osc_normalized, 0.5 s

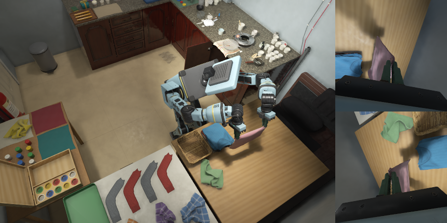R 639 -54 1108, 41 2 -91, -91 0 -41, 6. L 645 174 1109, 41 1 -91, 91 1 41, 5. Base. Camera 1018 -782 2361, -50 27 -83, 44 90 3

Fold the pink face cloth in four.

[-0.001, -0.001, 0.005, 0.001, -0.008, 0.004, 0.87, 0.002, -0.002, 0.006, 0.005, 0.007, -0.007, 0.95, 0.000, 0.000, 0.000]
